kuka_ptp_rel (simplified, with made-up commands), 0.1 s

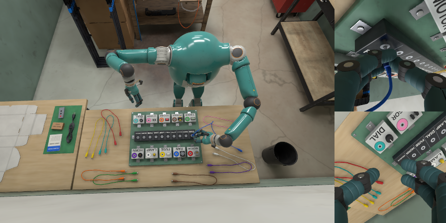R joints -10 86 63 130 99 -101 -15, 331 -422 1053, 33 0 -94, 61 77 22, 28, tips 0 -23 145, 12 22 146, -12 22 146. L joints 91 34 -60 65 -65 78 -1, 524 -41 895, -32 -59 -74, 74 -64 19, 0, tips 0 7 144, 12 0 144, -12 -15 147. Torso joints 433. Base. Camera 766 -232 1951, -38 1 -93, 4 100 -1

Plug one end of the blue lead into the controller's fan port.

R: GRIP(28.3)
L: PTP_REL {A1 -0.05, A2 -0.08, A3 -0.03, A4 -0.14, A5 -0.03, A6 -0.03, A7 -0.11}
